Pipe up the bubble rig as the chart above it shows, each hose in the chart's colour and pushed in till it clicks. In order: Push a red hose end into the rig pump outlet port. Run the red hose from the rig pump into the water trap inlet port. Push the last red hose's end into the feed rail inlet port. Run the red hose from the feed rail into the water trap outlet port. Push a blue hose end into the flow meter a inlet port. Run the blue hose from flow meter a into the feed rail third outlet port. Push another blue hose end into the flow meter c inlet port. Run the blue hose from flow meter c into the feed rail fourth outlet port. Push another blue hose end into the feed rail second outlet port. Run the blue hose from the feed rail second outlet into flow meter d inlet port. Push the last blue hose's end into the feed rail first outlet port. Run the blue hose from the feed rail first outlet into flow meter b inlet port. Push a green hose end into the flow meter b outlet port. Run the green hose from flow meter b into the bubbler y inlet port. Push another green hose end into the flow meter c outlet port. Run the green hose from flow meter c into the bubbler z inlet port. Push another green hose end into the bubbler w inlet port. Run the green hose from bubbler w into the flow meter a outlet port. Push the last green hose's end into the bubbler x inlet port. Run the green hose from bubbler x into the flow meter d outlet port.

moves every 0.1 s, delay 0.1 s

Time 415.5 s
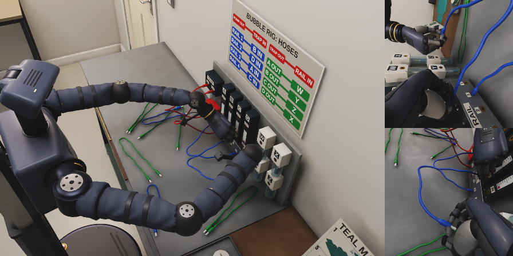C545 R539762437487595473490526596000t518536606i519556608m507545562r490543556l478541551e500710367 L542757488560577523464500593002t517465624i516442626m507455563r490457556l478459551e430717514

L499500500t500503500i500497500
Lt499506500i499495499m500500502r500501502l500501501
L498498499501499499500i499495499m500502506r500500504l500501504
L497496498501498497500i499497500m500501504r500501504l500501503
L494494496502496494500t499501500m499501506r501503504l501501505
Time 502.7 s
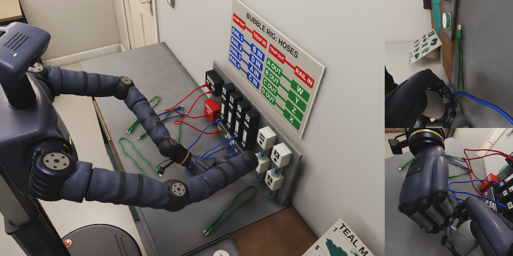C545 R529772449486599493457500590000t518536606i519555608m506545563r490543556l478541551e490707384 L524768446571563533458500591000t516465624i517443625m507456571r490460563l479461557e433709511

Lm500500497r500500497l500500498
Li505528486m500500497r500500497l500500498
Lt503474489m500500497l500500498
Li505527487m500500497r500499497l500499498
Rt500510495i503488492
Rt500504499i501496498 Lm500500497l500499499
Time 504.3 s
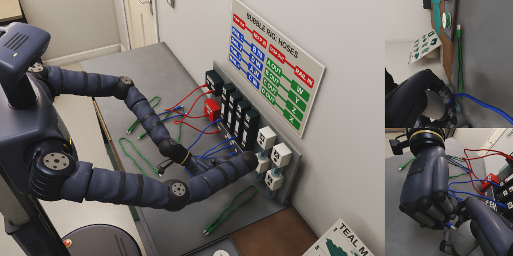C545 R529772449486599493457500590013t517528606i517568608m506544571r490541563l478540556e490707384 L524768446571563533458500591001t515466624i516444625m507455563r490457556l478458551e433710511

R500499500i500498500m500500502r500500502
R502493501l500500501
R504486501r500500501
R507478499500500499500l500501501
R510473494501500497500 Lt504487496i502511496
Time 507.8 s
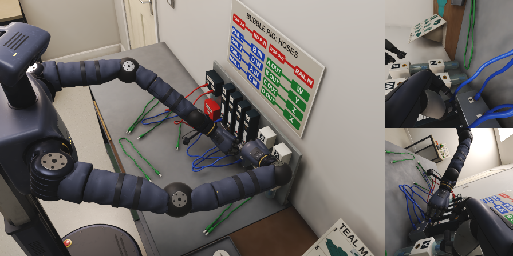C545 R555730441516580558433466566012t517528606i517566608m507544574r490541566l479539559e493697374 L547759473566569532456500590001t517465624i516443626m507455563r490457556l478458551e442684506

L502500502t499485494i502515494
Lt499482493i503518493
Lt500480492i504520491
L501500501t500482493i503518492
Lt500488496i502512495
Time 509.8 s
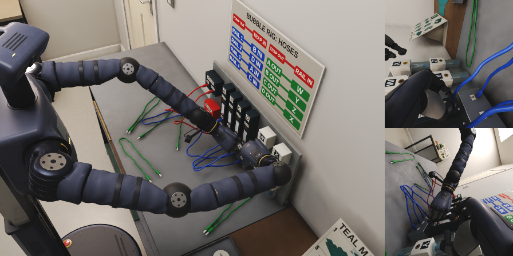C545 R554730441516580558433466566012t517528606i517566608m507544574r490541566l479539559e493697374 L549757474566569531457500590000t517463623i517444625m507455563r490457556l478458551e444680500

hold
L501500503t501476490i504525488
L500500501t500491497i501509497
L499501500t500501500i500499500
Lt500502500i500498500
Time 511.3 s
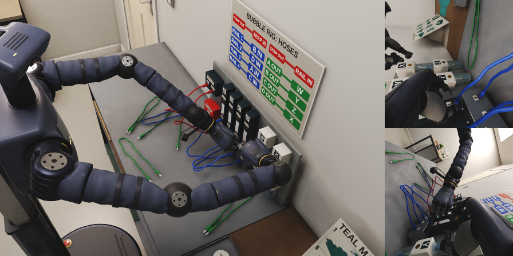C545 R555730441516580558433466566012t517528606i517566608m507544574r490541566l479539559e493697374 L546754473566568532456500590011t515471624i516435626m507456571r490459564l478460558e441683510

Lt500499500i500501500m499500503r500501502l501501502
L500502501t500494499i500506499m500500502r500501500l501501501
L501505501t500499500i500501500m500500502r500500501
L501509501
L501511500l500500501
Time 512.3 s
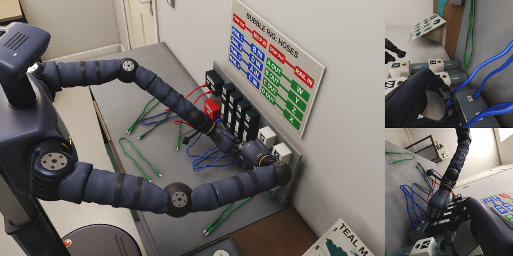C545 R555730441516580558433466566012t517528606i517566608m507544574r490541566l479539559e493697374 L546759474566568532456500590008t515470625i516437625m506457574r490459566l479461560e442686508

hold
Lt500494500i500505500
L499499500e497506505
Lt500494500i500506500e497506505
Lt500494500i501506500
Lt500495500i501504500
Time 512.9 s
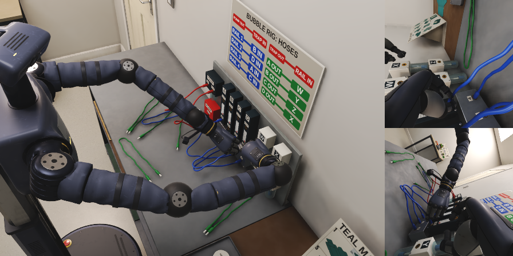C545 R555730441516580558433466566012t517528606i517566608m507544574r490541566l479539559e493697374 L546759474566569532456500590000t515464625i516442626m506457574r490459566l479461560e441687509

Lt500498499i500503499
Lt500491497i501510497m500500498r500500498l500500498
Lt501489496i502512496m500500497r500500497l501500497
Lt501489497m500500497r500500497
Lt501488497m500500497r500500497l501499497
Lm500500497r500500497
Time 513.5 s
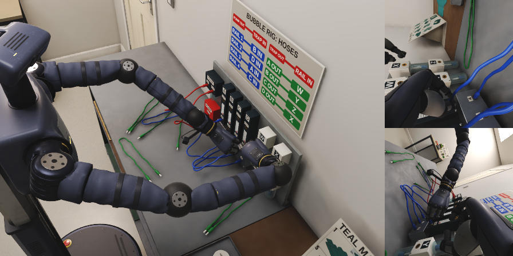C545 R555730441516580558433466566012t517528606i517566608m507544574r490541566l479539559e493697374 L546759474566568532456500590000t516463625i516444626m506456572r490460564l479461557e441687509

Lm500500497r500500497l500500498
Lm500500497r500500497l500500498
hold
Lm500500497r500499497l500499498
L501500500t501481493i503519493r500499498
L502500502t503471487i505529486m500499498l500499499
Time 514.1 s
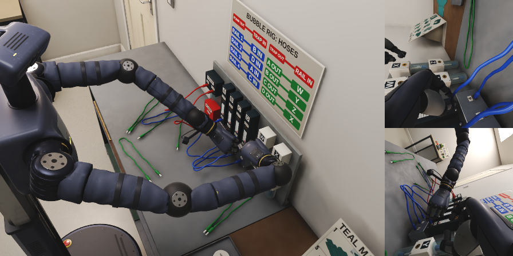C545 R555730441516580558433466566012t517528606i517566608m507544574r490541566l479539559e493697374 L546759474566568532456500590000t516462625i517444626m507456566r490459559l479460553e441687509

L503500503t503466483i505534482r499499499l500499499
L503500504t504463479i506536478m500499499
L504499505t505460477i508539475m500500499r500499499e500501499
L505499506t505459476i508540474m500500499r500499499e499502500
Lt505461477m500500499l500500499e500500499
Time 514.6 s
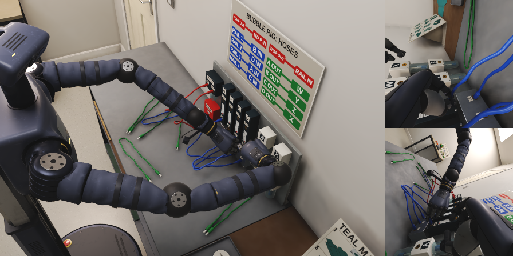C545 R554730441516580558433466566012t517528606i517566608m507544574r490541566l479539559e493697374 L547759474566569531457500590000t516459624i517446626m507455564r490458557l478459552e442686507

hold
hold
hold
L505499506
L507499507
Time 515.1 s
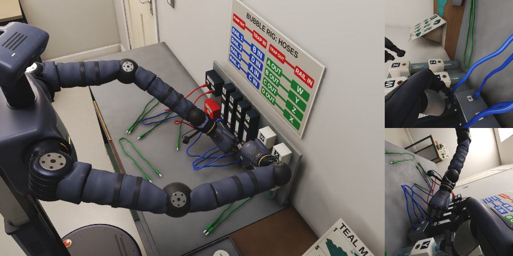C545 R554730441516580558433466566012t517528606i517566608m507544574r490541566l479539559e493696374 L547759474565569531457500590000t516459624i517446626m507455563r490457556l478459551e442686507

L508498508e500501497
R502501501 L509498509e498509502
L510498511e495513505
L510498513e495512505
L509496512e497510504
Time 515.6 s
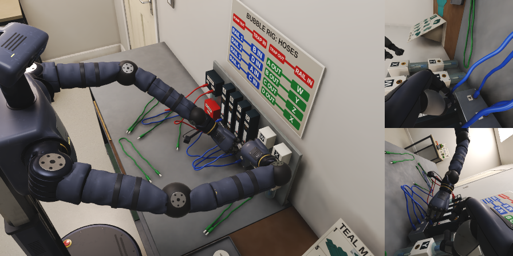C545 R554729441516580558433466566012t517528606i517566608m507544574r490541566l479539559e493696374 L548760475565570531457500590000t518456623i517449625m507455563r490457556l478459551e441690507

L508495510i507536476e497510503
hold
hold
hold
L504495505t503465479e500494502
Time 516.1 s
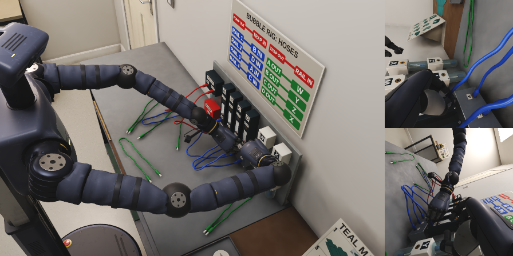C545 R554729441516580558433466566012t517528606i517566608m507544574r490541566l479539559e493697374 L548760475565570531457500590000t518456623i518448625m507455563r490457556l478459551e441693508

L500495501t500475487i504526485m500500502r500500502l501501501e500491504
L499496500t498497497i500505496m500501507r500503504l501502506
L499496499t497514501i498489500m500500508r500502505l500502505
Lt497517502i498486501m500500506r500501504l500501503
L498495499t498513502i498485502m500499503l500500502
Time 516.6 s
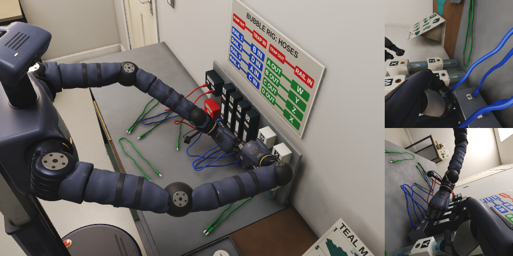C545 R555730442516580558433466566012t517528606i517566608m507544574r490541566l479539559e493696374 L548759475565569532456500590000t517459623i517446624m507456569r490460560l478461555e440691509

L494491498i498490500m500500502r500500502e496503511
L489486495i499499500r500500502l501500502
L481479492i500503500r500500502
L473475487m500501501r500500502l501500502
L464474483r500500502
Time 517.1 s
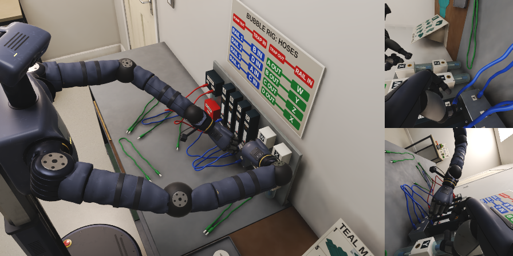C545 R555730441516580558433466566012t517528606i517566608m507544574r490541566l479539559e493697374 L543753473566569532456500590013t515472625i515433626m507456573r490460564l479461558e437691516

L459477481l500500501
L462485482
L468493485500500500500
L477498489
L485500493
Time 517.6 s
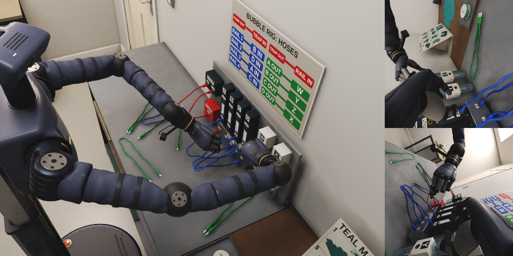C545 R555730441516580558433466566012t517528606i517566608m507544574r490541566l479539559e493697374 L524743464566568532456501590012t515472625i515434626m507457574r490460566l479461560e430693528

L492501496
L497500498
hold
hold
Le499506499
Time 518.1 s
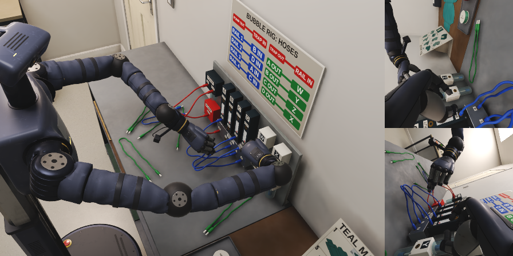C545 R555730441516580558433466566012t517528606i517566608m507544574r490541566l479539559e493697374 L520743462566568532456500590012t515472625i515434626m507457574r490460566l479461560e428695529

Le495520498
Le491532496
Le489537493
L500500500e489537490
Le489537486
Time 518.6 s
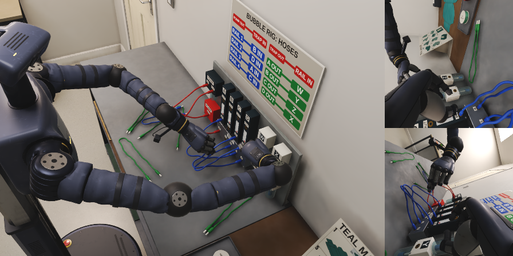C545 R555730441516580558433466566012t517528606i517566608m507544574r490541566l479539559e493696374 L520743462566568532456500590012t515472625i515434626m507457574r490460566l479461560e425706527

L500500499e489536483
Le489534480
Le489533477
Le489532474
Le490529473
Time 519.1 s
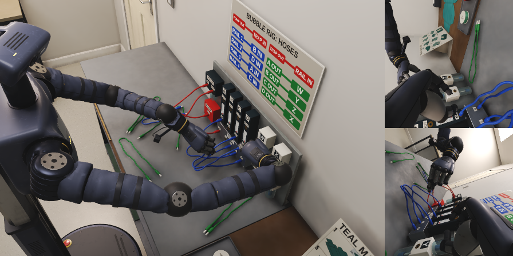C545 R555730441516580558433466566012t517528606i517566608m507544574r490541566l479539559e493696374 L520743461566568532456500590012t515472625i515434626m507457574r490460566l479461560e420725517

Le494518481
hold
hold
L498500501
L491501503
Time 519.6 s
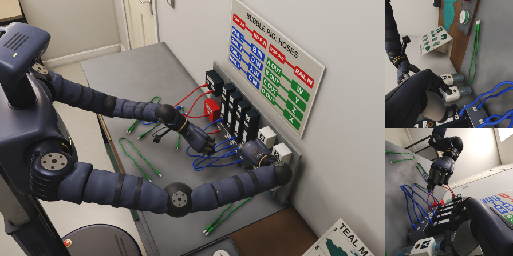C545 R555730441516580558433466566012t517528606i517566608m507544574r490541566l479539559e493697374 L520743461566568532456500590012t515472625i515434626m507457574r490460566l479461560e417733510

L482503506
L471504511500499500500
L463505514
L457507516500499500500
L453508518500498500500
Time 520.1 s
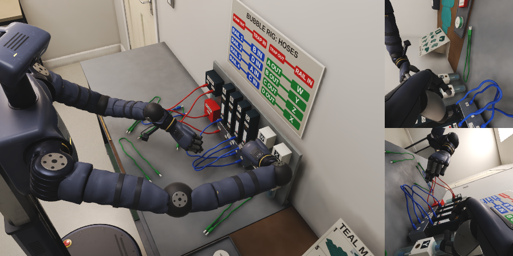C545 R555730441516580558433466566012t517528606i517566608m507544574r490541566l479539559e493697374 L506745466566568532456500590012t515472625i515434626m507457574r490460566l479461560e408737515

L452508520
L453508521500498500500
L454508523500498500500
L456509526500498501500e450499521
L459510530500498501500
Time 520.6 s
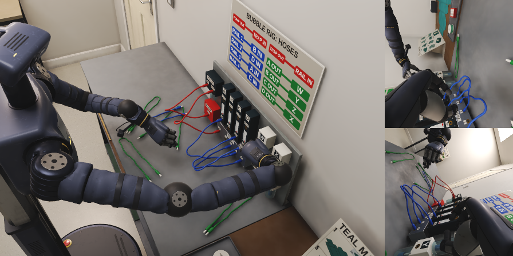C545 R555730441516580558433466566012t517528606i517566608m507544574r490541566l479539559e493697374 L479750479565568535452501588012t515472625i515434626m507457574r490460566l479461560e378741529

L462510533500498500500
L466510538500498500500
L470510542500498500500
L476511545500498501500
L482511547500498500500
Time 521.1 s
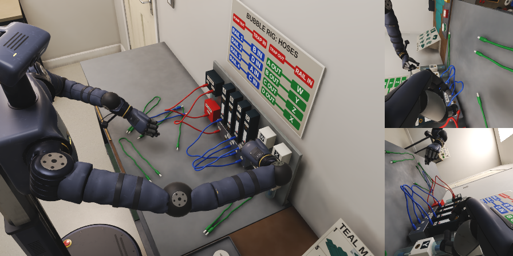C545 R555730441516580558433466566012t517528606i517566608m507544574r490541566l479539559e493697374 L462755497564568536450501586012t515472625i515434626m507457574r490460566l479461560e356731541

L489510549501497500500
L494510550
L500510551500498500500
L505510552
L509509551500498500500
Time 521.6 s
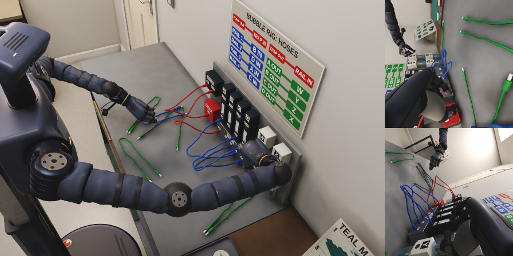C545 R555730441516580558433466566012t517528606i517566608m507544574r490541566l479539559e493697374 L458760524562568539446501584012t515472625i515434626m507457574r490460566l479461560e343712551

L512508550
L515508549500498500500
L517507550500498500500e515495505
L518507548500498500500e516508500
L518507546
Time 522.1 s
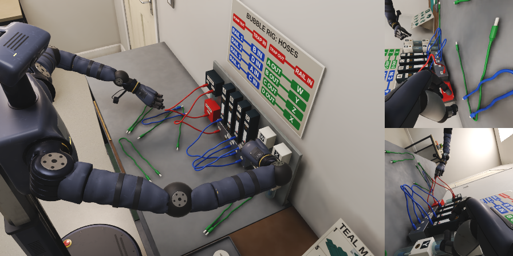C545 R555730441516580558433466566012t517528606i517566608m507544574r490541566l479539559e493697374 L466765554560568541443500582012t515472625i515434626m507457574r490460566l479461560e350704556

L516506540500499500500
L513505533
L509503523
L505502514
L502501506
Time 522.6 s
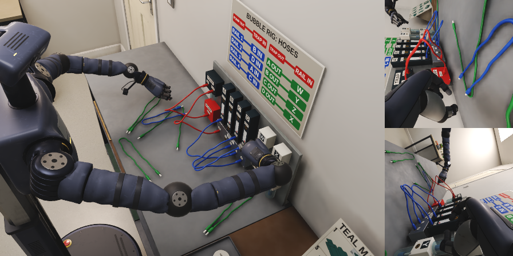C545 R555730441516580558433466566012t517528606i517566608m507544574r490541566l479539559e493696374 L472767570560568542443501582012t515472625i515434626m507457574r490460566l479461560e357711554

L501500502
hold
hold
L502505497500501500500
L504511495500503500500
L506516492500506500500
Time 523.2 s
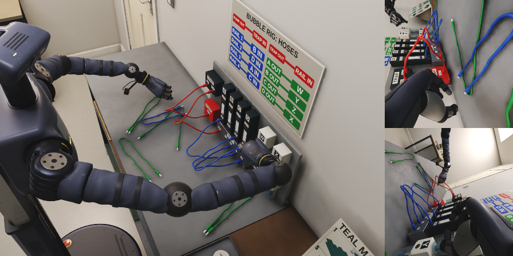C545 R555730441516580558433466566012t517528606i517566608m507544574r490541566l479539559e493696374 L473769570561568541443501582012t515472625i515434626m507457574r490460566l479461560e358712554

L508518491500507500500
L507515493500505500500
L504510495500503500500
L501505498
hold
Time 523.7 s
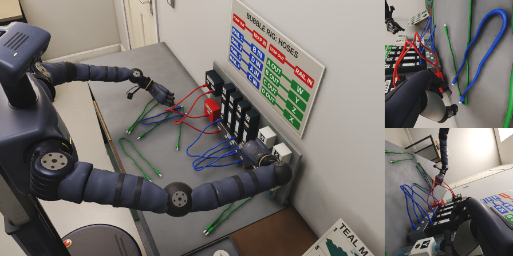C545 R555730441516580558433466566012t517528606i517566608m507544574r490541566l479539559e493696374 L476776566564568536451501587012t515472625i515434626m507457574r490460566l479461560e363719550

hold
hold
L503505500t500498500i500501500
L507511500
L510516501501500499500t500499500i500501500
L511519503e516511492
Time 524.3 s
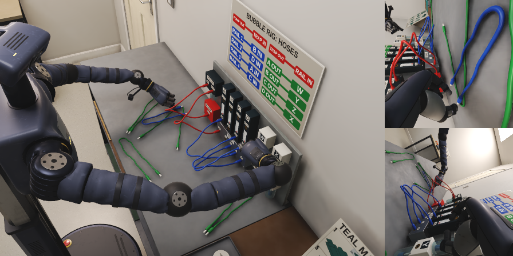C545 R555730441516580558433466566012t517528606i517566608m507544574r490541566l479539559e493696374 L478779566564568536451501587010t515471625i515435626m507457574r490460566l479461560e365721549

L508516502
L505509502
L501503501
hold
hold
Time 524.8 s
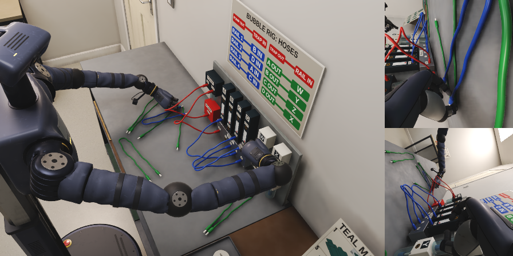C545 R555730441516580558433466566012t517528606i517566608m507544574r490541566l479539559e493697374 L481785567565567536451500587010t515471625i515435626m507457574r490460566l479461560e371725546

L500500500
Lt500495500i501505500
Li501506500
Lt500495500i501506500
L501499501t500494500i500504500
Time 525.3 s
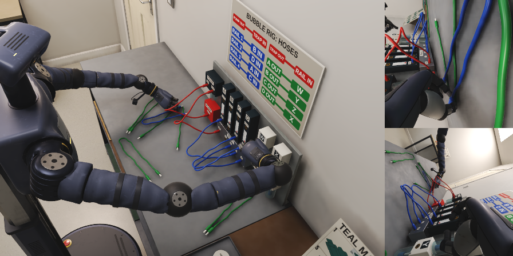C545 R555730441516580558433466566012t517528606i517566608m507544574r490541566l479539559e493697374 L481785567564567536451500587004t515467625i516439626m507457574r490460566l479461560e371725546

Lt500494499i500500499
L500500500t500493499i500500499
Lt500496499i501506499
Lt500492497i501511497m500500498r500500498l500500498
Lt501489496i502515496m500500497r500500497l501500497
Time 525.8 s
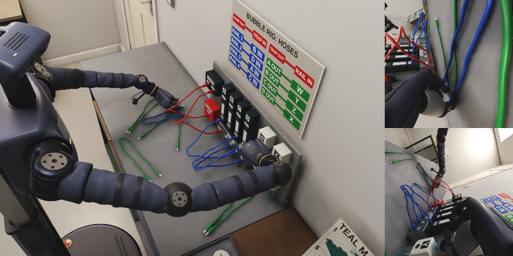C545 R555730441516580558433466566012t517528606i517566608m507544574r490541566l479539559e493697374 L481785567565567536451500587000t515463625i516440626m507457574r490460566l479461560e371725546

Lt501488496m500500497r500500497
Lm500500497r500500497l501499497
Lm500500497r500500497
Lm500500497r500500497l500500498
Lm500500497r500500497l500500498
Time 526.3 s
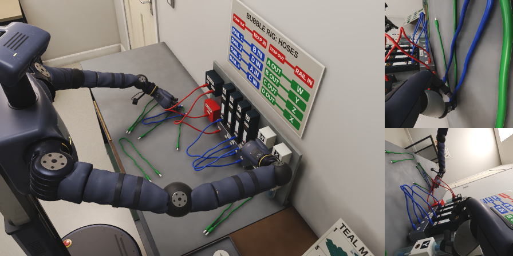C545 R555730441516580558433466566012t517528606i517566608m507544574r490541566l479539559e493697374 L481785567565567536451500587000t515464625i516442626m507456569r490460561l479460555e371725546

hold
Lm500500497r500499497l500499498
hold
Lm500500497l500499498
Lm500499498r499499499l500499499
Lt502485495i503516494r499498499
Lt503476491i505524490r500499500
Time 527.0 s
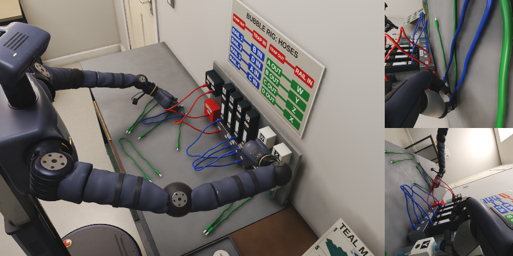C545 R555730441516580558433466566012t517528606i517566608m507544574r490541566l479539559e493697374 L481785567565567536451500587000t515464625i516442626m507455563r490458556l478459551e371725546

Lt503471487i505529486r500499500
L500498500i506529486
L500494500t504471487
L500490500t504471487
L500487500
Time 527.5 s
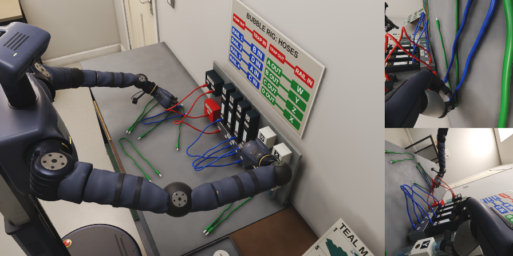C545 R555730441516580558433466566012t517528606i517566608m507544574r490541566l479539559e493697374 L481783568564567536451500587000t515463625i516443626m507455563r490457556l478459551e370723547

L500486499
L500486500
L500491500
hold
hold
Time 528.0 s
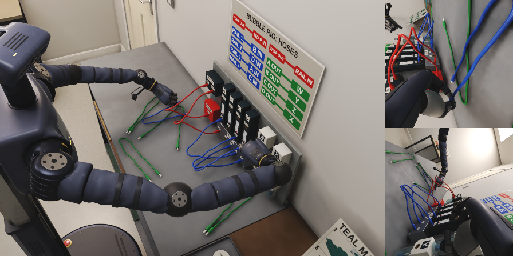C545 R555730441516580558433466566012t517528606i517566608m507544574r490541566l479539559e493697374 L481778567564567536451500587000t515463625i516443626m507455563r490457556l478459551e369721549

L498493500
L496485500
L493475501
L490468501e485478513
L488460501
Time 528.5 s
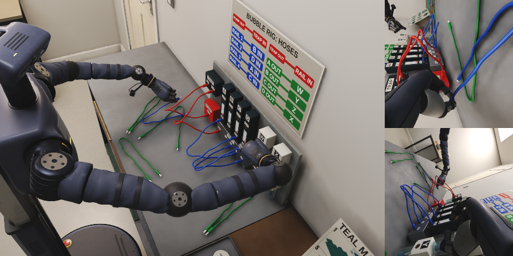C545 R555730441516580558433466566012t517528606i517566608m507544574r490541566l479539559e493697374 L479770568565567536451500587000t515463625i516443626m507455563r490457556l478459551e366718551

L486457500499500501500
L483456497
L478459494
L473464490
L468471485
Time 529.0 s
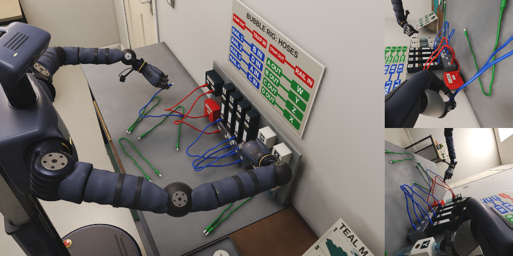C545 R555730441516580558433466566012t517528606i517566608m507544574r490541566l479539559e493697374 L468746565564568536451500587000t515463625i516443626m507455563r490457556l478459551e350700558

L464478480
L463484477
L464489474
L466492470
L473494464
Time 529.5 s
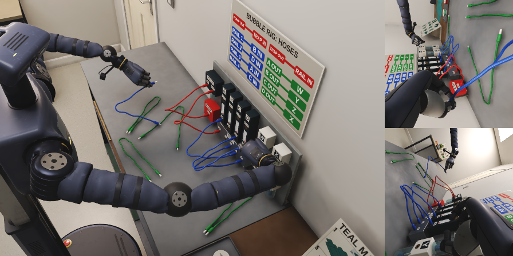C545 R555730441516580558433466566012t517528606i517566608m507544574r490541566l479539559e493697374 L451738554564568536451500587000t515463625i516443626m507455563r490457556l478459551e336683557

L482495460499502500500
L493497457499503500500
L502500457500503501500
R497500496 L510501457500504501500
R492500491 L516501458499504500500
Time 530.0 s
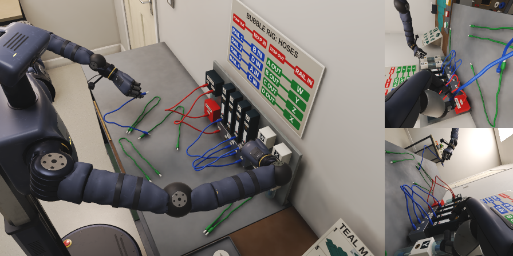C545 R555730441516580558433466566012t517528606i517566608m507544574r490541566l479539559e493697374 L445737532565568534454500589000t515463625i516443626m507455563r490457556l478459551e332674555

R486501484 L519501458500503500500e523546504
R481502479499501500500 L520502457500503500500
R480505477496501501500 L521502457500503500500
R482507477493502502500 L520503458500503500500
R486509480491503503500 L521502459500504500500
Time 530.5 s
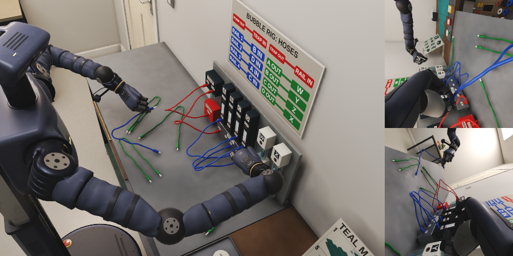C545 R546732430517583553434469569012t517528606i517566608m507544574r490541566l479539559e488702354 L457738507567568529460500592000t515463625i516443626m507455563r490457556l478459551e349705555

R489510483490503503500 L521502459500504500500
R491511485490503503500 L520503458500504500500
R492510485490503504500 L520503458500504500500
R492510485490503504500 L521502458500503500500
R492510485490503504500 L521502458500503500500
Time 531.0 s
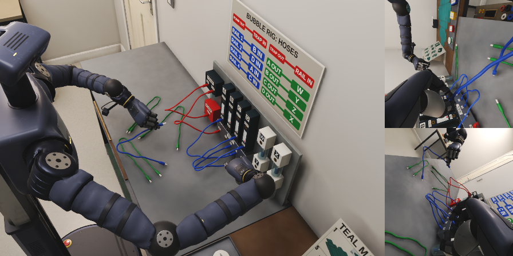C545 R541737422514592537440478577012t517528606i517566608m507544574r490541566l479539559e485702347 L467739487569568525466500594000t515463625i516443626m507455563r490457556l478459551e367722549

R492510486491504504500 L520503458500504500500
R492510486491504504500 L520503459499504500500
R492510486491504504500e498494491 L520502458499504500500
R493510486491504504500 L520502458500504499500
R493510486491504505500 L520502458500504499500
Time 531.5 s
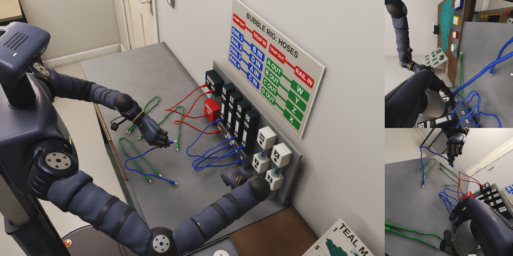C545 R536744413509598518448489584012t517528606i517566608m507544574r490541566l479539559e483699341 L480741462570568519473500596000t515463625i516443626m507455563r490457556l478459551e393734531

R493510486491505505500 L520502459500503500500
R493510487491505505500 L520503459500503500500
R493510487491505505500 L521504459500504500500
R495507489493504504500 L522508461500504500500
R497505492496502503500 L523514464499503500500
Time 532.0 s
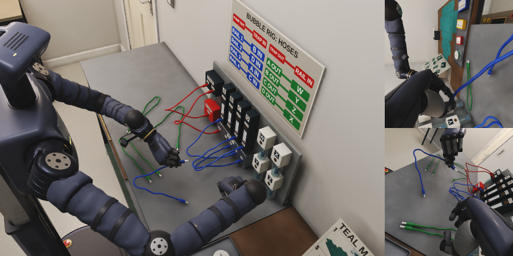C545 R533749405502600503455498589012t517528606i517566608m507544574r490541566l479539559e482699339 L491743442571568516479500598000t515463625i516443626m507455563r490457556l478459551e406736518

R498503497498501501500 L524522470499503499500
L524530478
L523537487
L521541496
L519543503
